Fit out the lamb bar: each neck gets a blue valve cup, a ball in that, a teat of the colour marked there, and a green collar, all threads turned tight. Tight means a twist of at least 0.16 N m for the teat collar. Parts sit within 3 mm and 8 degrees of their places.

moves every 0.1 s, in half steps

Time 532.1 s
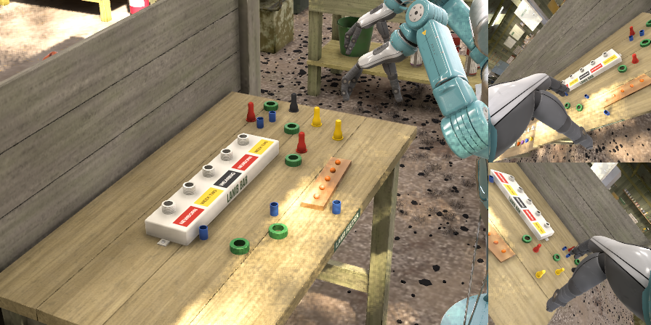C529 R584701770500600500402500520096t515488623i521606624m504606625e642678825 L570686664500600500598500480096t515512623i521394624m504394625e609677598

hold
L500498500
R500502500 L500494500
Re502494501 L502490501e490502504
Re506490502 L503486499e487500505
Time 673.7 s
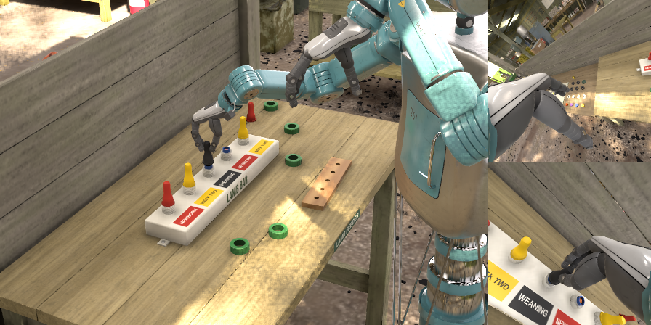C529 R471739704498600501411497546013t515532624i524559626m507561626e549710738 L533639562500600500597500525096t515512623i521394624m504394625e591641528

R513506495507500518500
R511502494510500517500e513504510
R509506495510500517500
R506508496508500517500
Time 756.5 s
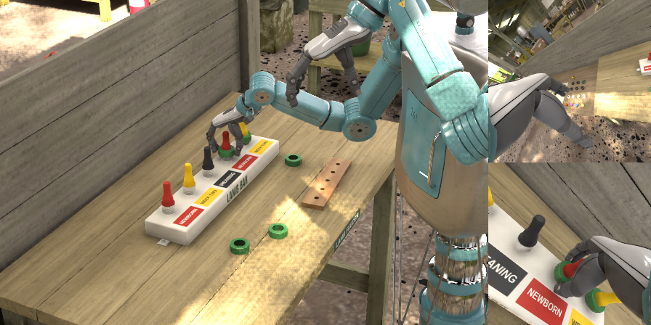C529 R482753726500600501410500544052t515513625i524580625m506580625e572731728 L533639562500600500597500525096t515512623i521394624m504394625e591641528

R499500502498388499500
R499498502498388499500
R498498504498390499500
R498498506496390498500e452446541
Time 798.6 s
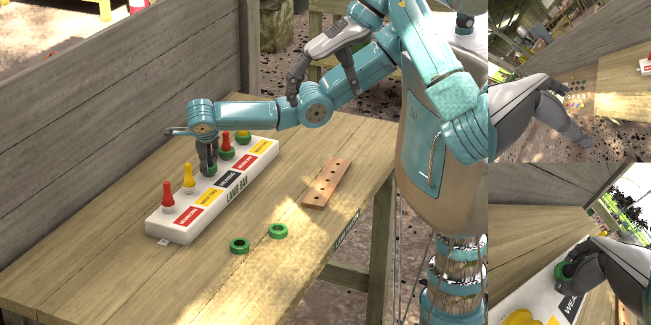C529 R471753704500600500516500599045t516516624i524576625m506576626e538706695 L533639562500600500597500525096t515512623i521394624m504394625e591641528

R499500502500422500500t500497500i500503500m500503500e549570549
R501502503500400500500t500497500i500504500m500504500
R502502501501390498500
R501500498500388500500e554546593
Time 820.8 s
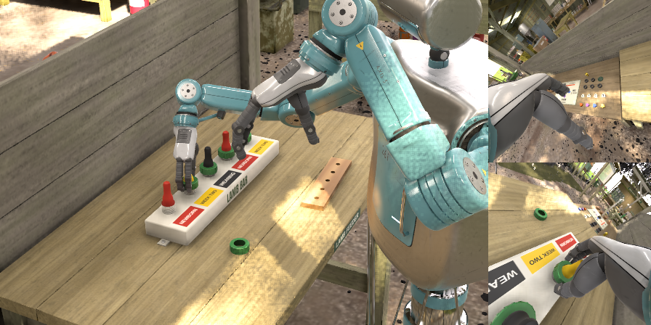C529 R460752682500600500482500402052t515513624i524580626m506580625e530709701 L511639517500600500597500526096t515512623i521394624m504394625e569641483

R500500500500502500500t500506500i500495500m500496501
R500500500500504500500
R500500500500506500500i500495500m500495500
R500500500500508500500t501500500i500495500m500495500
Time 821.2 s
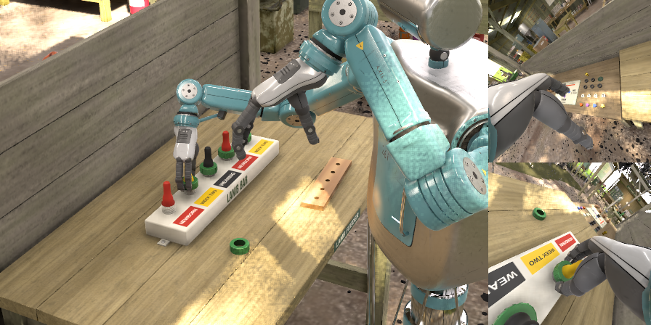C529 R460752682500600500480500402044t515517624i524576626m506577626e530709701 L511639517500600500597500526096t515512623i521394624m504394625e569641483

R500500500500512500500t501503499i500498499m500498499
R500500500500520500500t501509499i499497499m500497499
R500500500500544500500t501514498i499495499m500495498
R500500500500580500500
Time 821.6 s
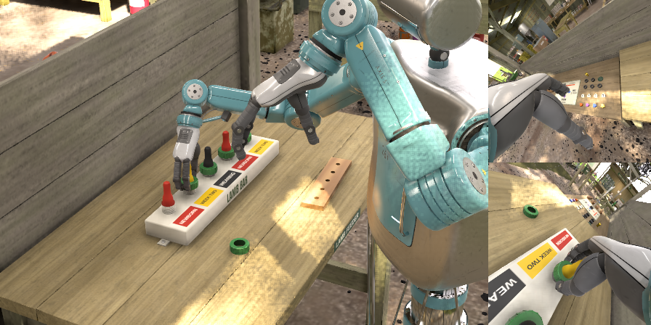C529 R460752682500600501462501407041t515519624i524574625m506575625e535712702 L511639517500600500597500526096t515512623i521394624m504394625e569641483

R500500500500604500500t501513498i499493499m500493498e574552499
R500500500499610502500
R498500499499612502500e552552464
R498500499500612500500
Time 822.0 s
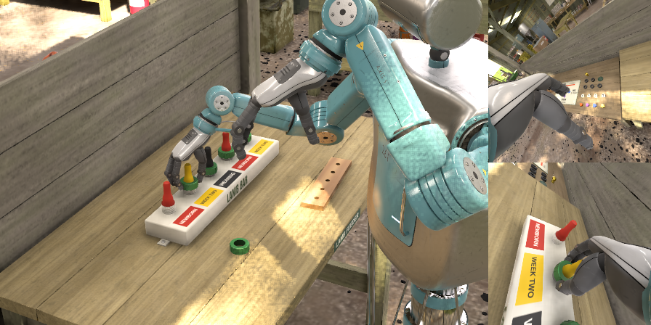C529 R460752682500600501408500462040t515519624i524574625m506575625e549723699 L511639517500600500597500526096t515512623i521394624m504394625e569641483

R500500500500614500500
R500500500500614500500e495538411
R500500500500614500500
R500500500500612500500
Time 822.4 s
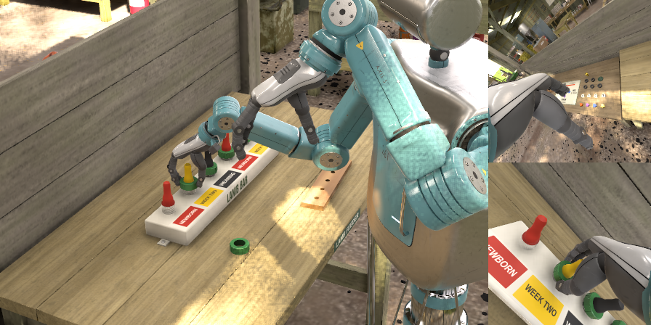C529 R460752682500600499410501543040t515519624i524574625m506575625e548731682 L511639517500600500597500526096t515512623i521394624m504394625e569641483

R500500500502612501500
R500500500503612499500
R500500500501614498500
R500500500501614498500
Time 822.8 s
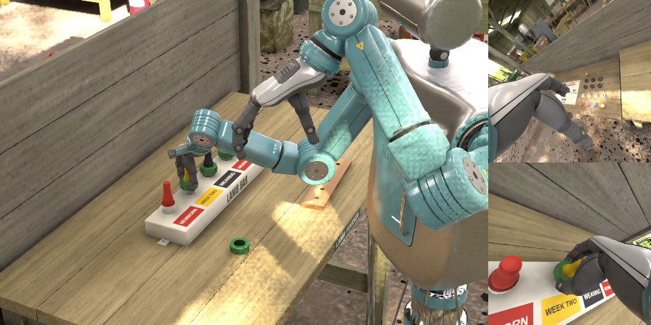C529 R459752682500600499472501596040t515519624i524574625m506574625e536728662 L511639517500600500597500526096t515512623i521394624m504394625e569641483

R500500500503612499500
R499500502503612499500
R500500500500586500500e435432470
R501500498500542500500
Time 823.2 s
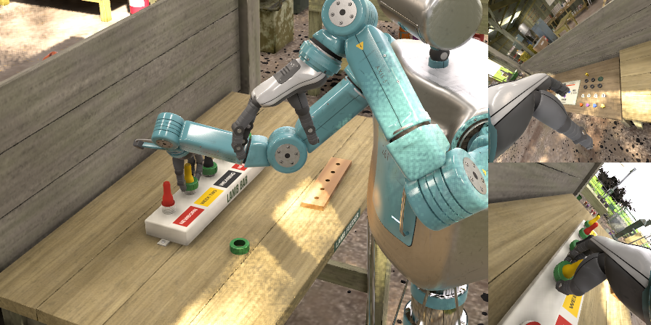C529 R459752682500600500546500589040t515519624i524573625m506574625e520714653 L511639517500600500597500526096t515512623i521394624m504394625e569641483

hold
hold
hold
R501500498500494500500t500507499i500497499m500497499
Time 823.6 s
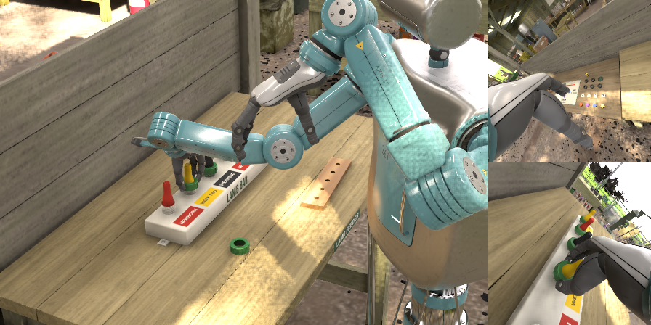C529 R459752682500600500551500586040t515519624i524574625m506574625e519712652 L511639517500600500597500526096t515512623i521394624m504394625e569641483

R501500498500488500500t500499500i500499500m500499500
R500500500500480500500i500501500m500501500
R500500500500466500500t499498500i500501500m500502500
R500500500500436500500t499498500i500502500m500502500
